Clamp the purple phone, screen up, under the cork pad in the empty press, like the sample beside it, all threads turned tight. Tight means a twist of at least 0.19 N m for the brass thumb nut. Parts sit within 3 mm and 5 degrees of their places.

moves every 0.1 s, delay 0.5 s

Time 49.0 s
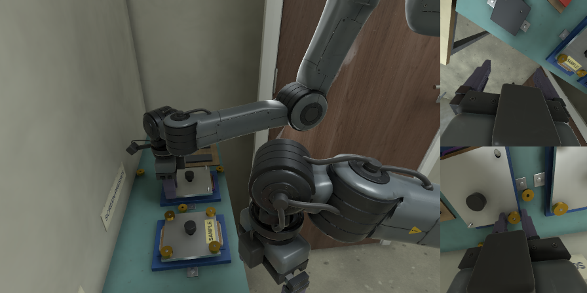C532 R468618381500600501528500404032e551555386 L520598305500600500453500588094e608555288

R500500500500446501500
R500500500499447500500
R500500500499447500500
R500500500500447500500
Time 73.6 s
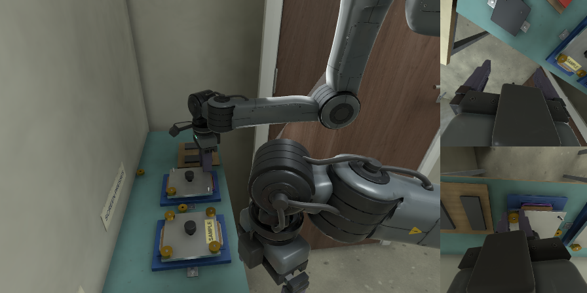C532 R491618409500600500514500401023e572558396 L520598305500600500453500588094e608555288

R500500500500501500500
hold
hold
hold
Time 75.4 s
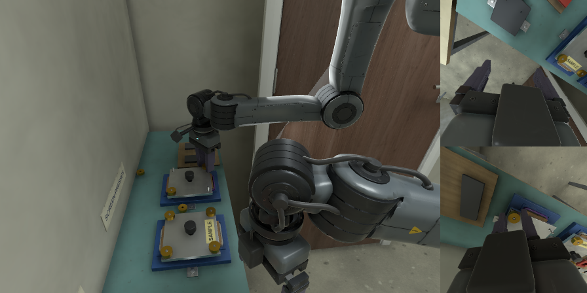C532 R491618409501600500581499442033e577558393 L520598305500600500453500588094e608555288

R500500500500446500500
R499500500500446500500
R499500500500446500500
R500500500500446500500
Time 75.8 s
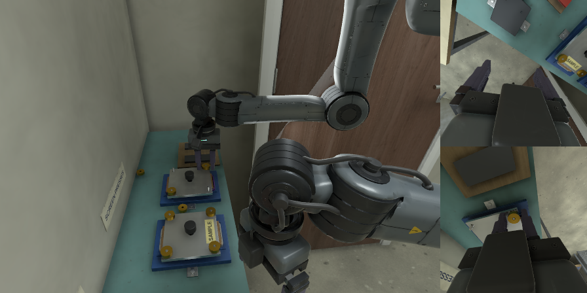C532 R491618409500600500598500521033e579558391 L520598305500600500453500588094e608555288

R500500500500446499500
R500500499500446499500
R499500500499446500500e489501495
R500500500499446500500
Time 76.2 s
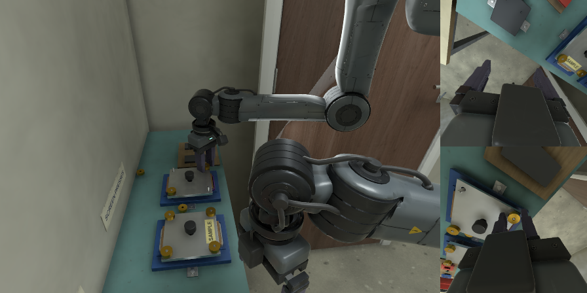C532 R490618409500600500549500587033e579558390 L520598305500600500453500588094e608555288

R500500500500446500500
R501500500500447500500
R500500500500447500500
R500500500500446500500
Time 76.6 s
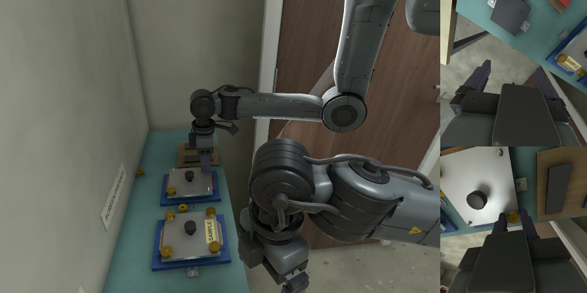C532 R491618409500600500469500595033e576558389 L520598305500600500453500588094e608555288

R500500500500450500500
R500500500500469500500
hold
hold
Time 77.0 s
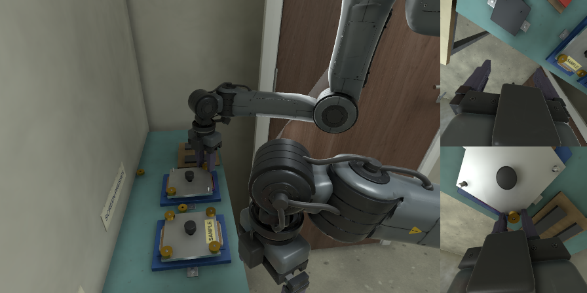C532 R491618409500600500409500541033e572558388 L520598305500600500453500588094e608555288

R500500500500500500467
hold
hold
hold
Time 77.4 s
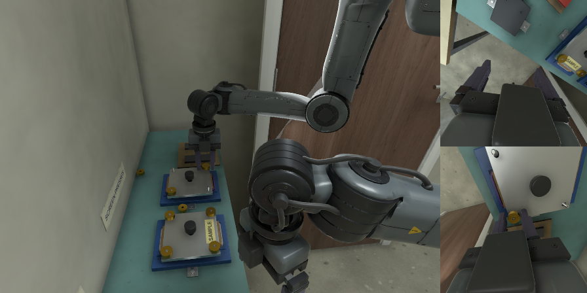C532 R491618409500600500400500493033e568558389 L520598305500600500453500588094e608555288

hold
hold
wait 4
R500500500500504500500
R500500500500524500500
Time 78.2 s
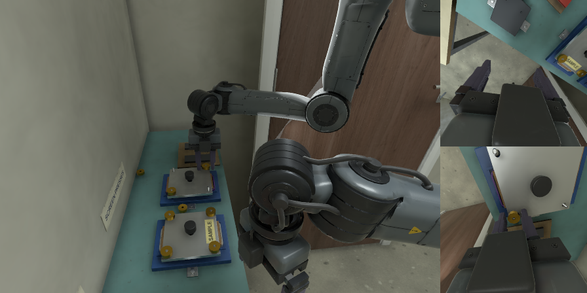C532 R491618409500600500400500493025e568558389 L520598305500600500453500588094e608555288

R500500500500544500500
R500500500500552500500
R500500500500554500500
R499500500500554500500
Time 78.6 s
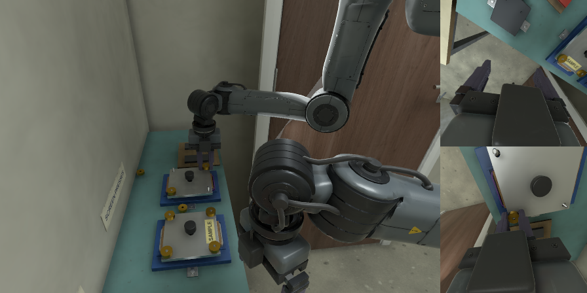C532 R491618409500600500400500496023e569558389 L520598305500600500453500588094e608555288

R499500500499554500500
R499500500499554500500
R499500500500554500500
R499500500500554500500
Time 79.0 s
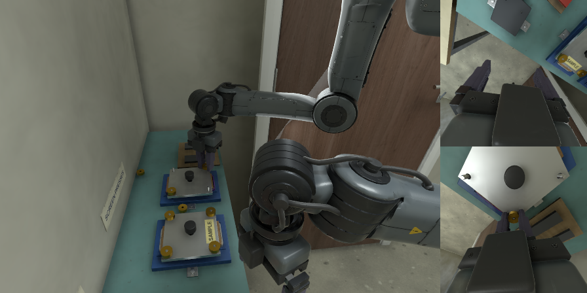C532 R491618409500600500424500565023e574558389 L520598305500600500453500588094e608555288

R499500500500554500500
R499500500500554500500
R499500500500554500500
R499500501500554500500
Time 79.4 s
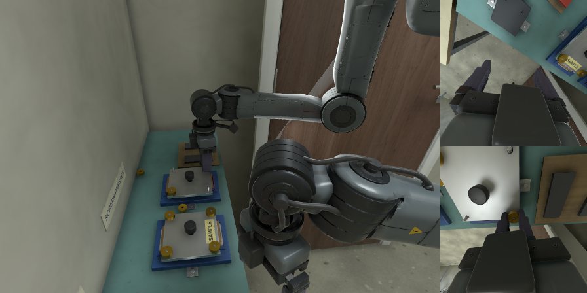C532 R491618409500600500497500600023e577558389 L520598305500600500453500588094e608555288

R499500501500555500500
R499500501500554500500
R499500501500554500500
R500500501500554500500
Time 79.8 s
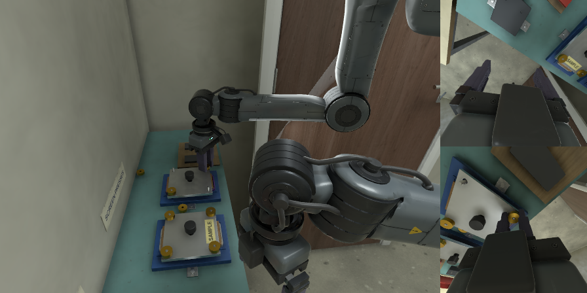C532 R491618409500600500572500570023e579558390 L520598305500600500453500588094e608555288

R500500501500554500500
R500500501500554500500
R500500501501554500500
R500500501501554500500e495500504
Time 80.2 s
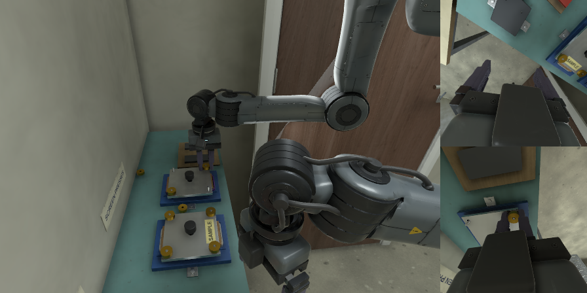C532 R491618409500600500600500493023e578558392 L520598305500600500453500588094e608555288

R500500501500554500500
R500500500500554500500
R500500500500554500500
R500500500500554500500
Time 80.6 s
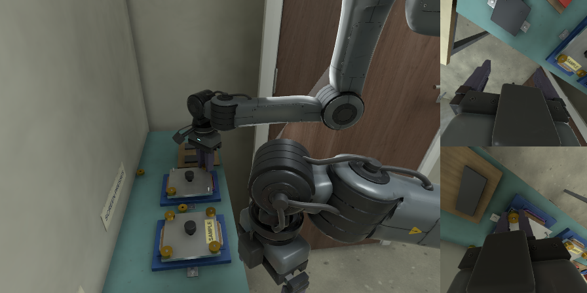C532 R491618409500600500562500421023e575558394 L520598305500600500453500588094e608555288

R500500500500550500510
R500500500500531500500
R500500500500511500500
hold
